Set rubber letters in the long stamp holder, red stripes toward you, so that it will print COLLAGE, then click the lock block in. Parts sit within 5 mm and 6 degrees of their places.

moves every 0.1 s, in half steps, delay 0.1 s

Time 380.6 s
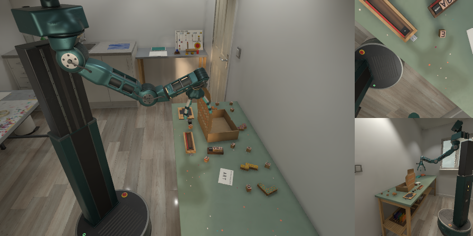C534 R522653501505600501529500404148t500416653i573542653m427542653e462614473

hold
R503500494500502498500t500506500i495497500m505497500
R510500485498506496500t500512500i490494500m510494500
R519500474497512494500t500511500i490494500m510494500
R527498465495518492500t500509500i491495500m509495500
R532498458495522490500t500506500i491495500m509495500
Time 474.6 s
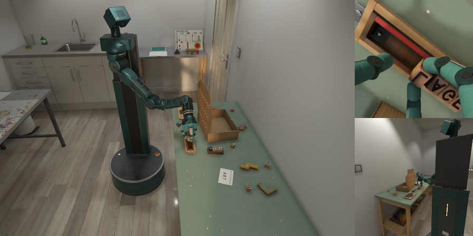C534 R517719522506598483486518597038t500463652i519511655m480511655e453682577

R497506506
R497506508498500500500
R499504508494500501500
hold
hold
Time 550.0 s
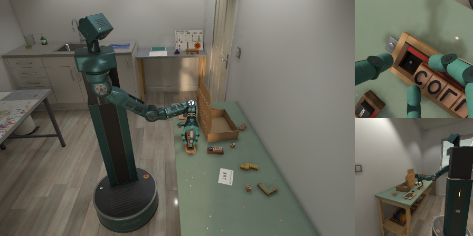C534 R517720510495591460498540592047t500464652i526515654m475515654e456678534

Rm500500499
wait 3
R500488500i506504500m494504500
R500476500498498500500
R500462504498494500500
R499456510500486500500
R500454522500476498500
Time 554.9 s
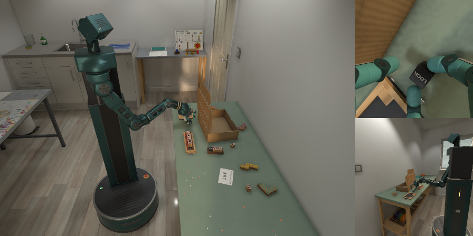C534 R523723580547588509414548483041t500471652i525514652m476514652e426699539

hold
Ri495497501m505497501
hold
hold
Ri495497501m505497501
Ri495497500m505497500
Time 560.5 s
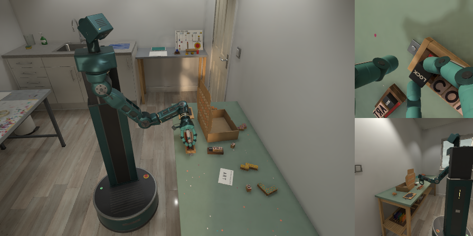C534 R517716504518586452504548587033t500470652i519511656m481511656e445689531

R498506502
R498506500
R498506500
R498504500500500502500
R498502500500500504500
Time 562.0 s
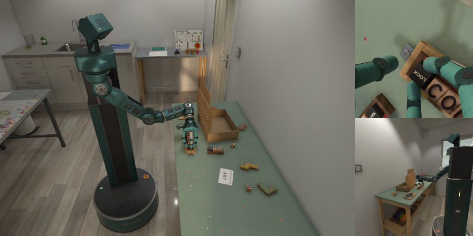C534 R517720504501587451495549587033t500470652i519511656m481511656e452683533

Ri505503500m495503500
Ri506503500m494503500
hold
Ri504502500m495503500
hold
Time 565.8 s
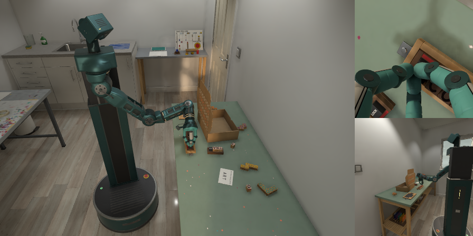C534 R517718504502593463496537593001t500491653i507504654m493504654e452683530

R498514500t500505497i492496496m508496496
R498518500t500505497
R500522500
R500526500
R498530500i494497497m506497497
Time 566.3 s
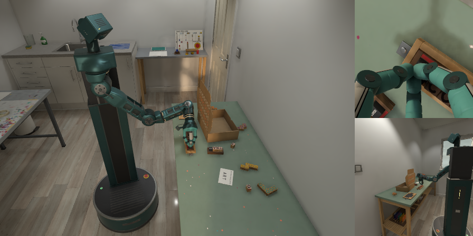C534 R517719504503593462497538593000t500492653i506503653m494503653e452683530

R498532500
R498532500i495497497m505497497
hold
Ri495497498m504497498
Rt500504498i496497498
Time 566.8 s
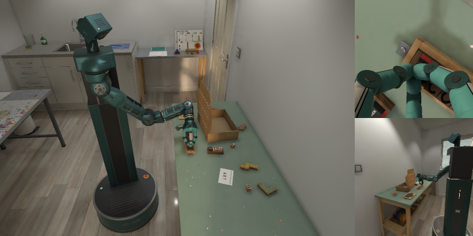C534 R517719504503593462497538592000t500492653i506504652m494503652e452683530

R500528498
R498516498m504498498
R498502498i496498498
R500486498
R498474500m504498498
R498474500
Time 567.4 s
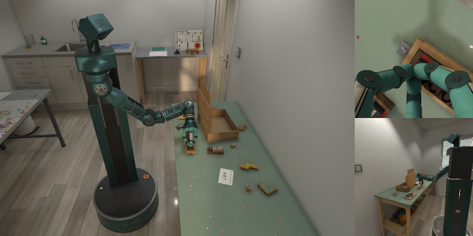C534 R517718504502593463496537593000t500492653i507504652m493504653e452684530

hold
hold
hold
hold
hold
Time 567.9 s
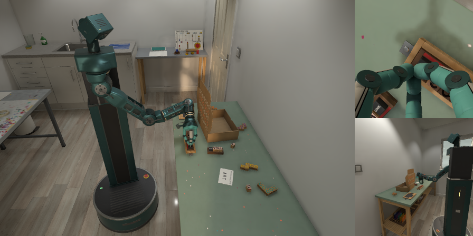C534 R517715504502593463496537593000t500492653i507504652m493504653e452683530

R492488505498496498500t500497501i502501501m498501501
R487476509494492499500t500467508i529517508m471517508
R481464514490488499500t500440505i559534504m441534504
R475456515486486501500t500430497i564537497m436537497
R470448519484484500500t500451492i544526492m456526492
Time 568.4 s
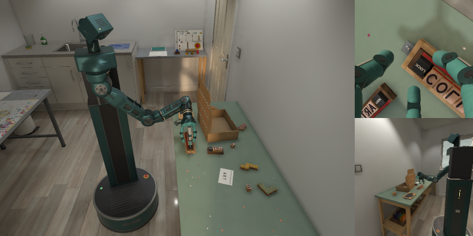C534 R515710506505591459491542590084t500450661i543525661m457525661e450685531

R468446519484482500500t500476493
R474454517488486499500i506504497m494504497
R483468510492492501500
R492484505496496500500t500501500
hold
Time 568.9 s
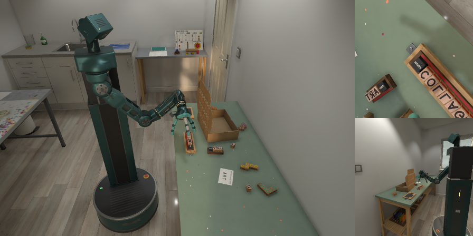C534 R509698510511586450481551584148t500414652i574543653m426543653e444689535

Ri499500500m501500500
hold
hold
hold
hold
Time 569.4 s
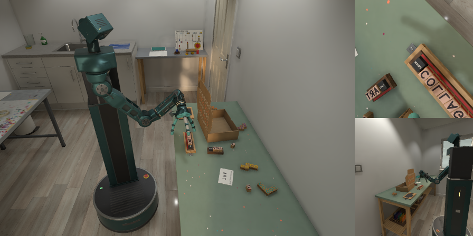C534 R508698510511586450480551584148t500415652i573542653m427542653e444689535

hold
hold
hold
hold
hold
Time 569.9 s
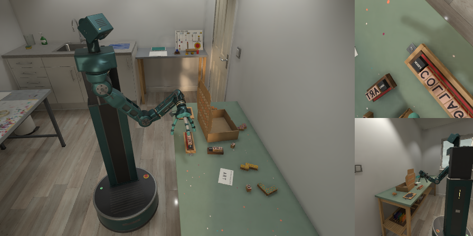C534 R509698510511586450480551584148t500415652i573542653m427542653e444689535

done
